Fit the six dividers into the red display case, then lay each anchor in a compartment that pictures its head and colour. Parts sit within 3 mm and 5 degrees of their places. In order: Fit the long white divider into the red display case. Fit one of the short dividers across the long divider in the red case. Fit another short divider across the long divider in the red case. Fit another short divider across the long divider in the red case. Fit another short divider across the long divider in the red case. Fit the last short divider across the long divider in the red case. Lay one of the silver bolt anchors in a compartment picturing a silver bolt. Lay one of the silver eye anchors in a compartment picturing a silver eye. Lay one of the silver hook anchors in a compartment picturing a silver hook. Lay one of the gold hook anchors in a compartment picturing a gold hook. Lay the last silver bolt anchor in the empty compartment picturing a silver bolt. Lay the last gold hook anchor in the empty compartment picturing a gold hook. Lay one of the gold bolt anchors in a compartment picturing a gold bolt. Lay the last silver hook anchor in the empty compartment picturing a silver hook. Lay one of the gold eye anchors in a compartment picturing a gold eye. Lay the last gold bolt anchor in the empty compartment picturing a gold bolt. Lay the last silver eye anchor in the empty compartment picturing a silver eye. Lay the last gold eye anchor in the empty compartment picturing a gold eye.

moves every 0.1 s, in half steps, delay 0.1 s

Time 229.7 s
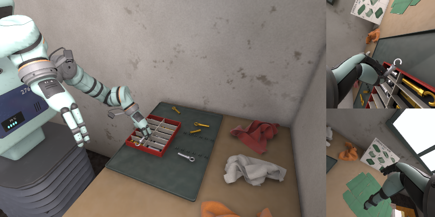C534 R451564332500600500569500428081t513490603i518589604m503590605e389510290 L476638411519597514434502575006t512471605i520452605m505453605e421627481

L498498529505536493500
L498498527505536491500
L498498527503536492500
L498496529503536492500
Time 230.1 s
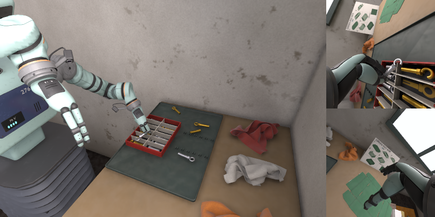C534 R451564332500600500569500428081t513490603i518589604m503590605e389510290 L477638417528595511457502590006t512471605i520452605m505453605e417621491

L498496529503536492500e480482531
L498498529501534492500t501480492m500509495
L498498529501534490500
L498498529501536490500
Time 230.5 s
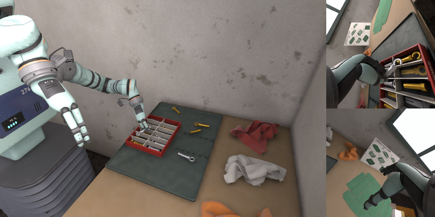C534 R451564332500600500569500428081t513490603i518589604m503590605e389510290 L477638423537593503483503598006t512471605i520452605m505453605e412617498

L498498529501536492500
L498498529501536492500
L500498528499536490500e489492510
L500498528499536490500e491496505
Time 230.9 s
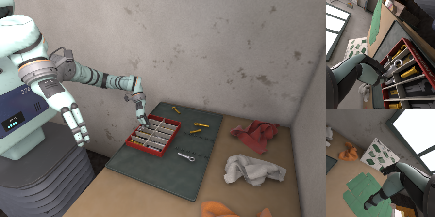C534 R451564332500600500569500428081t513490603i518589604m503590605e389510290 L477638430542590492511504599006t511471605i520452605m506452605e409613502

L498496529499536490500e497494507
L498498529497534492500
L500500528497532492500
L499500522497528492500
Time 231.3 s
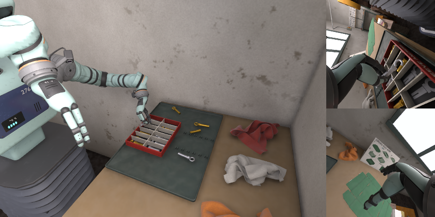C534 R451564332500600500569500428081t513490603i518589604m503590605e389510290 L478638436545587478537505593006t511471605i520453605m506452605e409612504

L498504516497522494500
L499506510500514498500t503480492m499511494
L499504504
L498502500
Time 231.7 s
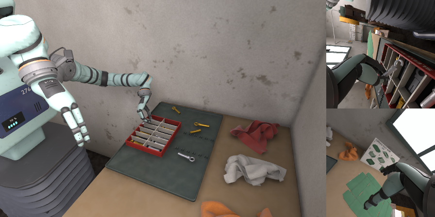C534 R451564332500600500569500428081t513490603i518589604m503590605e389510290 L478640439544585470550505586006t511471605i520453605m506452605e409612504

hold
hold
hold
L497498496496494503500
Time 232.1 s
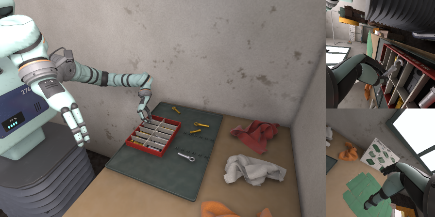C534 R451564332500600500569500428081t513490603i518589604m503590605e389510290 L478640439543585470550505586006t512471605i520453605m506452605e409612504

L499502496493488505500
L499512496495492505500
L498520498
L498520498
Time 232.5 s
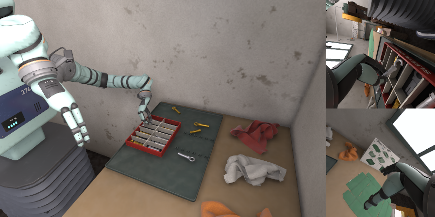C534 R451564332500600500569500428081t513490603i518589604m503590605e389510290 L478643438542585469545509589006t512471605i520453605m506452605e408614502

L496518499
L498514498
L498508500
hold
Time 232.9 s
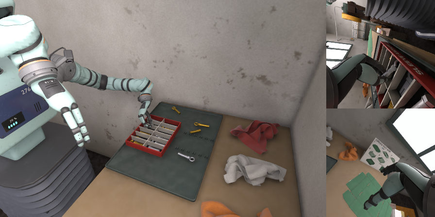C534 R451564332500600500569500428081t513490603i518589604m503590605e389510290 L478647438542585469545509589006t512471605i520453605m506452605e407616501

Lt504480492
L498496498
hold
Lt502484494i499507497m499508496
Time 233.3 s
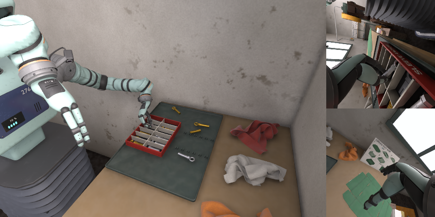C534 R451564332500600500569500428081t513490603i518589604m503590605e389510290 L478647438542585470545509589006t512471605i520453605m506452605e407616501

Lt501495499i500502499m500503499
Lt500501500i500499500m500499500
Lt500501500i500499500m500499500
Lt500501500i499498500m500498500
Lt500502500i500497500m500497500
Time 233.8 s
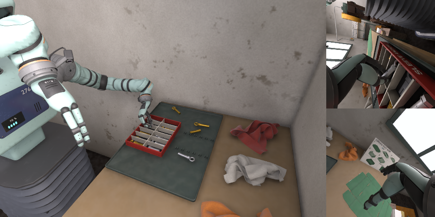C534 R451564332500600500569500428081t513490603i518589604m503590605e389510290 L478647438542585469545509589009t512473605i520451605m506451605e407616501

Lt500506499i500492500m500492500
hold
hold
hold
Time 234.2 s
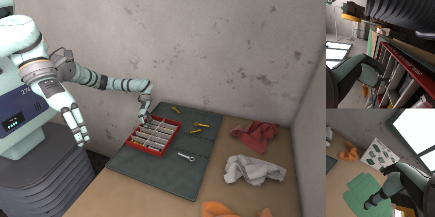C534 R451564332500600500569500428081t513490603i518589604m503590605e389510290 L478647438542585469545509589021t512478604i520444605m506444605e407616501

hold
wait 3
L498494498500498500500
L504488497500492502500
L514480496501480504500
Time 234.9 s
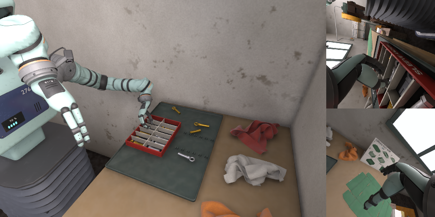C534 R451564332500600500569500428081t513490603i518589604m503590605e389510290 L478647438542585470544509589023t512479604i520443605m506443605e407616501

L532476495501460508500
L546478493500442512500e513504492
L555484490498430514500e518510483
L561492489496422517500e523514478
